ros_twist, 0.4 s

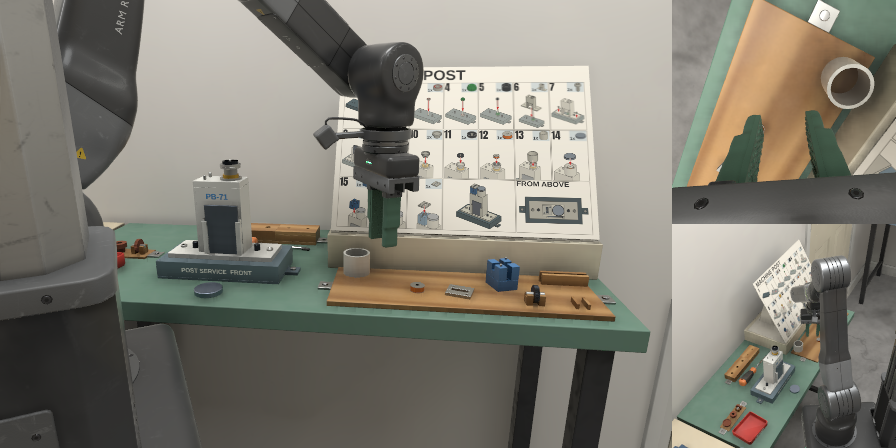R 95 -427 89, 0 1 -100, 100 -3 0, 32. Camera -490 -96 303, 88 -39 -28, -40 -91 -1

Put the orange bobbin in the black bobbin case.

twist: {linear: {x: -0.079, y: -0.081, z: -0.083}, angular: {x: 0.00, y: 0.00, z: 0.00}}
gripper: {position: 0.032}
